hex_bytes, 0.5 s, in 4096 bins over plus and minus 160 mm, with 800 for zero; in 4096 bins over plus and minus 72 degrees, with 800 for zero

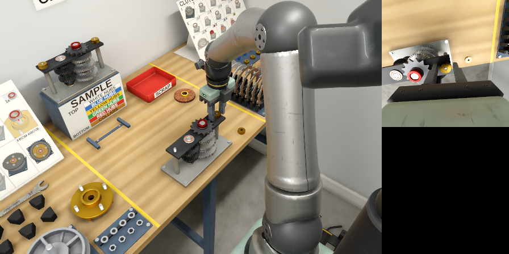R 61 686 766, 0 100 0, 74 0 67, 38. Base. Camera 816, -2 70 72, 100 3 0

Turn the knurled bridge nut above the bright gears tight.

8007FB7FF7FD8021F4A85800800800
